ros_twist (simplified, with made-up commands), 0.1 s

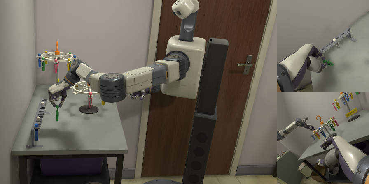R 292 -115 74, -15 97 -20, 97 19 18, 44, tips 15 17 124, 24 76 125, 7 76 126, -10 40 66, -21 39 60. L 601 293 129, 0 0 -100, -94 -34 0, 4, tips 15 -33 124, 16 -59 125, 7 -44 66, -10 -41 59, -22 -41 54. Base. Camera -23 1523 748, 17 -92 -36, -97 -22 10

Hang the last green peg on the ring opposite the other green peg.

right_twist: {linear: {x: 0.000, y: 0.000, z: 0.000}, angular: {x: 0.00, y: 0.00, z: 0.00}}
right_gripper: {position: 0.043}
right_thumb: {thumb_x: 0.000, thumb_y: 0.000, thumb_z: 0.000}
right_index: {index_x: 0.000, index_y: 0.000, index_z: 0.000}
right_middle: {middle_x: 0.000, middle_y: 0.000, middle_z: 0.000}
right_ring: {ring_x: 0.000, ring_y: 0.000, ring_z: 0.000}
right_little: {little_x: 0.000, little_y: 0.000, little_z: 0.000}
left_twist: {linear: {x: -0.023, y: -0.217, z: 0.057}, angular: {x: 0.00, y: -0.01, z: 0.69}}
left_gripper: {position: 0.000}
left_thumb: {thumb_x: 0.000, thumb_y: 0.000, thumb_z: 0.000}
left_index: {index_x: 0.000, index_y: 0.000, index_z: 0.000}
left_middle: {middle_x: 0.000, middle_y: 0.000, middle_z: 0.000}
left_ring: {ring_x: 0.000, ring_y: 0.000, ring_z: 0.000}
left_little: {little_x: 0.000, little_y: 0.000, little_z: 0.000}
cmd_vel: {linear: {x: 0.000, y: 0.000}, angular: {z: 0.00}}
